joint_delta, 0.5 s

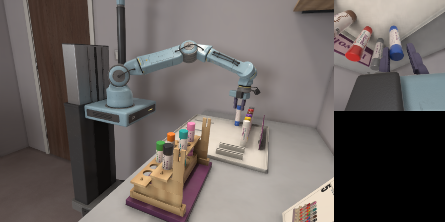R joints -36 67 -44 58 19 82 94, 701 214 109, 0 0 -100, -86 51 0, 35. Torso joints 590. Base. Camera 768 -894 382, -40 87 -28, 90 43 4

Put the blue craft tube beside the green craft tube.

R500500500500500501500465 B500500500
